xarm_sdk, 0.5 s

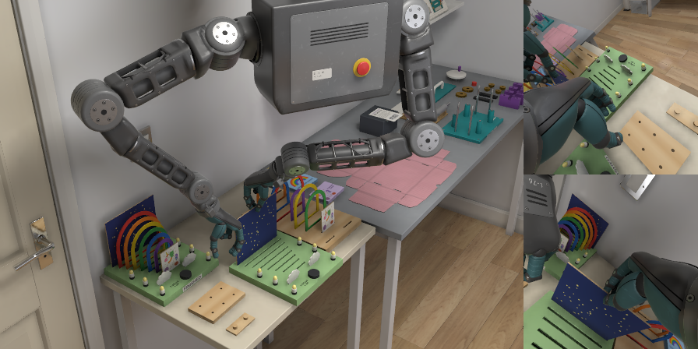R 113 151 178, 8 6 -100, 78 61 10, 0, tips 15 41 124, 23 54 125, 6 52 125, -10 43 56. L -3 285 133, -13 21 -97, -20 95 24, 40, tips 15 -19 124, 24 -74 125, 6 -74 125, -10 -40 66. Base. Camera -1454 685 1244, 82 -29 -50, -35 -94 -3
right.set_servo_cartesian([113.1, 151.1, 177.6, 174.5, 0.2, 128.1])
right.set_gripper_position(0)
right.move_thumb(15.2, 40.7, 124.5)
right.move_index(23.1, 54.4, 125.1)
right.move_middle(6.4, 52.3, 125.0)
right.move_ring(-10.0, 43.0, 55.7)
left.set_servo_cartesian([-3.5, 284.9, 133.0, 166.3, -4.5, -166.8])
left.set_gripper_position(353)
left.move_thumb(15.4, -19.2, 124.1)
left.move_index(23.8, -73.8, 124.9)
left.move_middle(5.9, -74.3, 125.1)
left.move_ring(-10.1, -40.3, 66.1)
base.move(0.0, 0.0, 0.0)

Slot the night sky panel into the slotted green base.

right.set_servo_cartesian([114.7, 149.6, 173.6, 174.4, 0.2, 128.1])
right.set_gripper_position(4)
right.move_thumb(15.3, 59.7, 116.5)
right.move_index(20.9, 44.6, 120.3)
right.move_middle(5.0, 41.5, 118.7)
right.move_ring(-9.9, 43.1, 55.6)
left.set_servo_cartesian([-3.5, 285.3, 135.2, 166.3, -4.5, -166.8])
left.move_thumb(15.3, -18.8, 124.0)
left.move_index(24.3, -74.3, 124.9)
left.move_middle(5.9, -74.9, 125.2)
left.move_ring(-10.1, -40.3, 66.2)
base.move(0.0, 0.1, 0.0)
